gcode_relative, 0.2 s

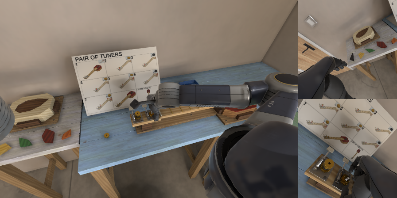R 451 -281 888, 1 -1 -100, 96 -29 1, 24, tips 16 20 106, 17 74 108, 6 43 74, -10 40 66, -21 39 60. L 424 388 1067, 0 0 -100, -100 0 0, 96, tips 15 12 123, 21 -106 124, 4 -106 125, -13 -107 122, -28 -104 102. Base. Camera 104 -45 1372, 62 -39 -69, -53 -85 0

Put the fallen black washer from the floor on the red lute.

T1 G91 G1 X-0.2 Y-0.3 Z17.3 A0.1 B0.0 C0.5 S23.9
